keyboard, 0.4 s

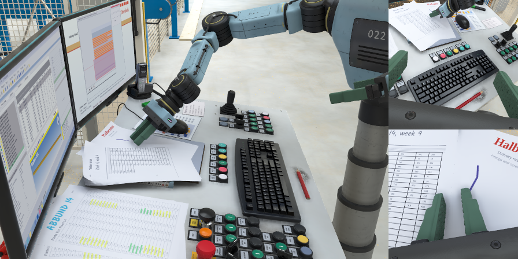R -175 525 1034, -70 62 -35, -48 -4 88, 21. L 314 277 752, -69 40 61, 68 6 73, 110. Camera 578, 0 43 90, 100 1 0

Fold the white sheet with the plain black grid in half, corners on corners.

R> d4 f2 s6 z23
